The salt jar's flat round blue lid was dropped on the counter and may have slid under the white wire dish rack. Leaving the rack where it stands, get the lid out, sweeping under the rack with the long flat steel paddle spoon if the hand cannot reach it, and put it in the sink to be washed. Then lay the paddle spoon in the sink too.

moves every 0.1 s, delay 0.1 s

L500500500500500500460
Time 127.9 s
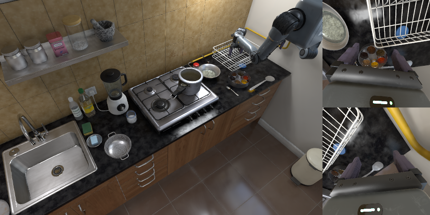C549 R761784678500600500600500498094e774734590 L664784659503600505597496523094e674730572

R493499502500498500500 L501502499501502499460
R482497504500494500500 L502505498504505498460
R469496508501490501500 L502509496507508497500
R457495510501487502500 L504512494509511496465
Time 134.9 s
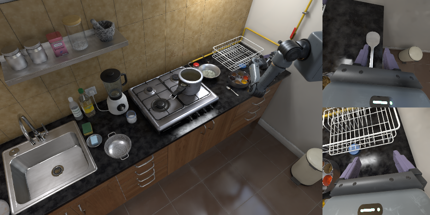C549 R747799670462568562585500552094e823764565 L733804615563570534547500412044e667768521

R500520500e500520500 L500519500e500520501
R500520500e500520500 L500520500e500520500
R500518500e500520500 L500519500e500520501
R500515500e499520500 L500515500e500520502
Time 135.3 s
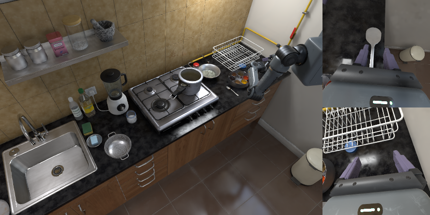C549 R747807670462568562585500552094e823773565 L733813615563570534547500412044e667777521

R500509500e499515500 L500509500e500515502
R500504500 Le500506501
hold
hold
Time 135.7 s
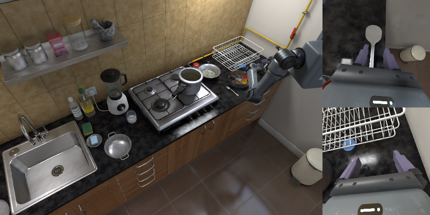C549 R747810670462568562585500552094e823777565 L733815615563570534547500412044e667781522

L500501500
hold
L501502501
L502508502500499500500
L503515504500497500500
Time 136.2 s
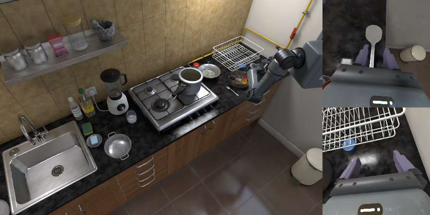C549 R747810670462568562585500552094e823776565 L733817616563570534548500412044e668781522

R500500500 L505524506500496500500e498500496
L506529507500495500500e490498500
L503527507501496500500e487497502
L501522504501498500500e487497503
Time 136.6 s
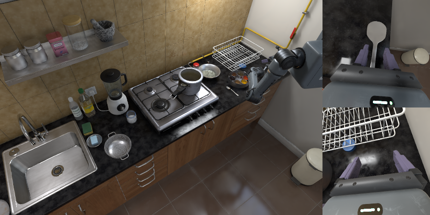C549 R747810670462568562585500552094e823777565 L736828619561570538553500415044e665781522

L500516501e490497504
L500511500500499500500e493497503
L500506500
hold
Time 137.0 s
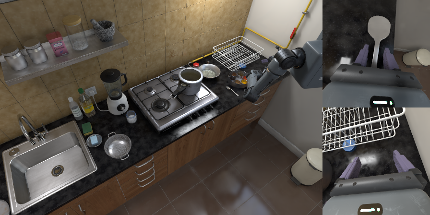C549 R747810670462568562585500552094e823776565 L736833619560569539554500416044e662780523

hold
hold
L500500500500500500460
L500500500500500500460
L500500500500500500460
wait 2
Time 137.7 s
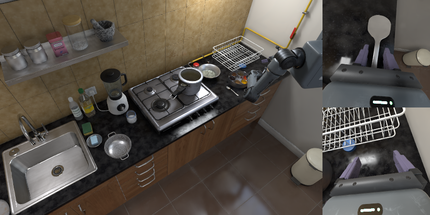C549 R747810670462568562585500552094e823776565 L736833619560569539554500416036e662780523

L500500500500500500471
hold
hold
L499495501500498500500e496499500
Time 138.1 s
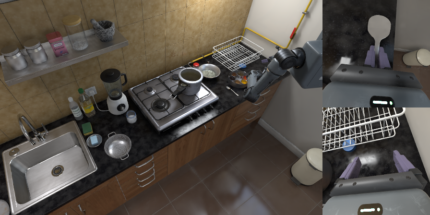C549 R747810670462568562585500552094e823776565 L736833619560569539554500416014e662780523

L498488503500495500500e490497499
L496487505500490500500e486496498
L494492506500485500500e485495495
L493497506500483500500e488495494
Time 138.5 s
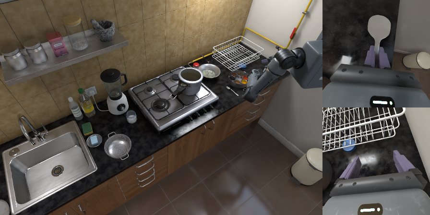C549 R747810670462568562585500552094e823777565 L734829620555570546564500423014e657778522

L493498507501482500500e494497492
L492498507501481500500e495498495
L492498507500481500500e494498500
L492498507500482500500e498499502
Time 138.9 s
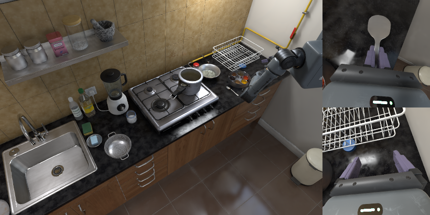C549 R747810670462568562585500552094e823777565 L731828623540570559583500444014e654777520

L492498508501482500500e500500505
L493499507501481500500e500500511
L492499507500481500500e500499517
L492499507500482500500e502499520
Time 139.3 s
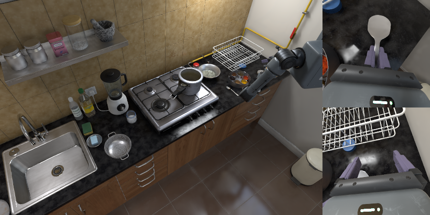C549 R747810670462568562585500552094e823777565 L728828626522569568595500469014e654777525

L492500507500482500500e507502520
L492500506500482500500e510502523
L492500506500482500500e510499529
L492500508500481501500e515499530
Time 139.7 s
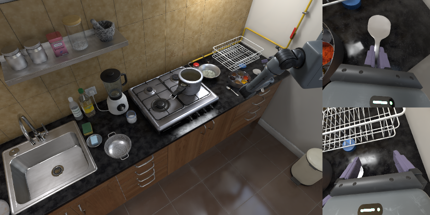C549 R748810670462568562585500552094e823777565 L724828629503570572600499496014e657777535

L492501508500481501500e518499531
L493502506500481500500e521499530
L492502506500481500500e524499527
L492503506500482501500e525496529
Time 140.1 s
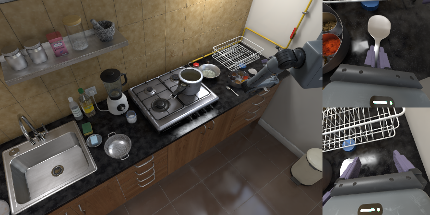C549 R747810670462568562585500552094e823777565 L720828632483570569597499525014e665776547

L492505507500482501500e525494530
L492506507500482500500e527495524
L493505506500483500500
L497504504500487500500e521495516
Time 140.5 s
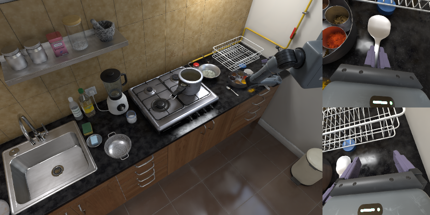C549 R747810670462568562585500552094e823776565 L716831634464570562587500550014e676774557

L499503502500492500500e507490521
L497501502500495501500e499489520
hold
L499500500
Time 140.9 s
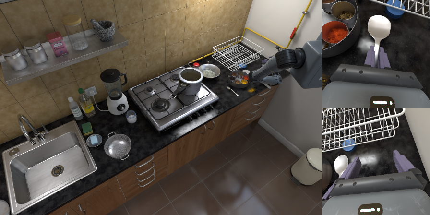C549 R747810670462568562585500552094e823776565 L715832635457569558580500560014e678771564

hold
hold
hold
hold
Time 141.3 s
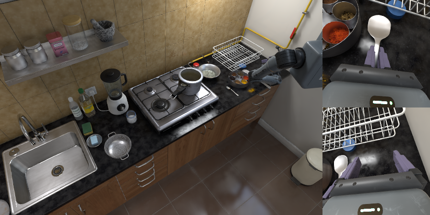C549 R747810670462568562585500552094e823776565 L715832635457569558580500560014e678771564

L492501506500498500500e493499501
L483501512500497500500e487498501
L477500517500496500500e484497501
L476500518500495500500e486499498
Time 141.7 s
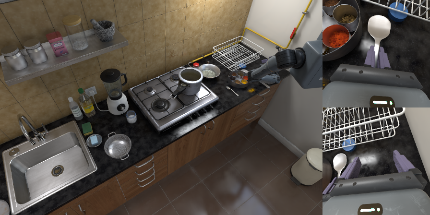C549 R747810670462568562585500552094e823777565 L710832639455570556578500562014e673770564

L477500520501496500500e491502494
L478501521501498500500
L479501522500499500500
L481500524
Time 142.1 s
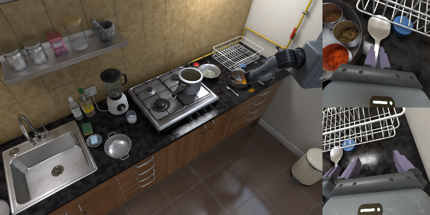C549 R747810670462568562585500552094e823777565 L701832646452569554575500566014e671771563

L484500526
L488500525
L491500520
L494500515
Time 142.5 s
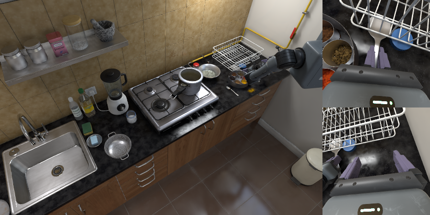C549 R747810670462568562585500552094e823777565 L693833658452570553574500567014e673771563

L497499508
hold
hold
hold
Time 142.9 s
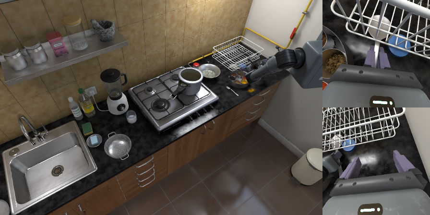C549 R747810670462568562585500552094e823777565 L692833661452569554575500567014e673771563

L510500504
L519500509500502500500
L519499508500506500500
L513499504500509500500
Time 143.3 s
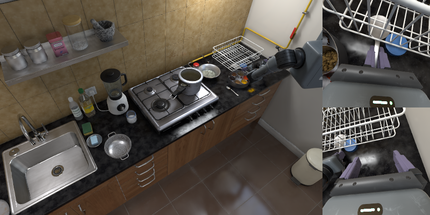C549 R748810670462568562585500552094e823777565 L698833664454570555577500563014e677770565

L509500501500511500500
L509500500501512500500
L510500499501511500500
L509500499500511500500
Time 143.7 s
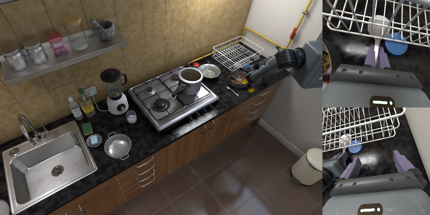C549 R747810670462568562585500552094e823777565 L702833664464569563587500550014e673772562

L509500498500511500500
L508500497500511500500
L509500497500512500500
L509500498500512500500e492503489
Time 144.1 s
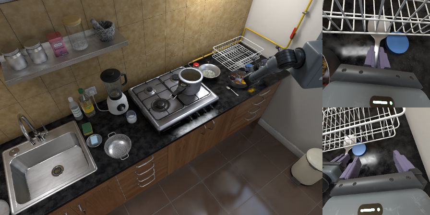C549 R747810670462568562585500552094e823777565 L706833663475569568594501534014e668773558

L509500498500511499500
L509499499500511499500
L509500499500511500500
L511499498500511500500
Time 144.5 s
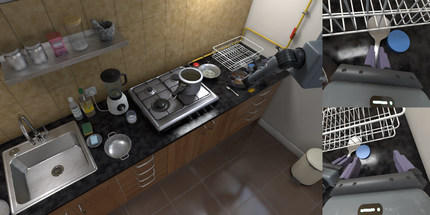C549 R747810670462568562585500552094e823777565 L711833662488570571599500517014e665773554

L518500495500508500500
L525500491501505500500
L526499484
L520499476
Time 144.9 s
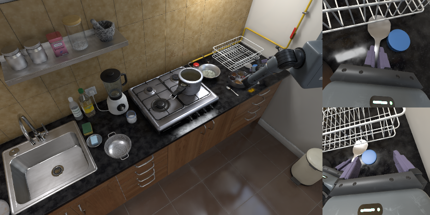C549 R747810670462568562585500552094e823777565 L719833659494569572600500508014e665774554

L511495472
L504489471500501500500e488501488
L497479470500503500500
L492472467500505500500
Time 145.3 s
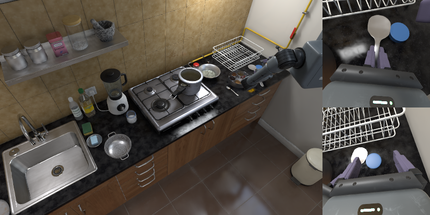C549 R748810670462568562585500552094e823776565 L723827645496569572600500506014e660774548

L491470462500508500500
L493470459500509500500
L495470458500510500500
L496471459500510500500e468485482
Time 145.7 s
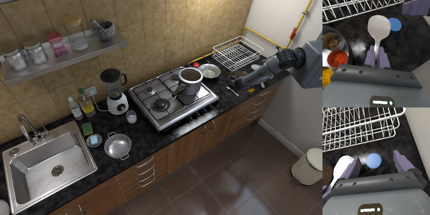C549 R747810670462568562585500552094e823776565 L720814627505569572600500493014e643768541

L494474463500512500500e468483479
L493479469500514500500
L491484478501516500500
L491488483501518500500
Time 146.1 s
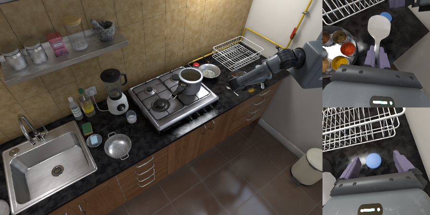C549 R747810670462568562585500552094e823777565 L717804614520569570596500473014e628759532

L491491484501519499500
L490492484500519499500
L490491484500519500500
L489491484500518500500
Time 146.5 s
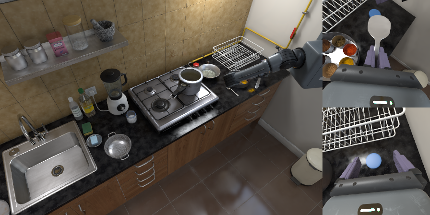C549 R747810670462568562585500552094e823777565 L713800606539568562585500447014e615743528

L489491484500518499500
L489492484500519499500
L489491484500518500500
L489491483500518500500
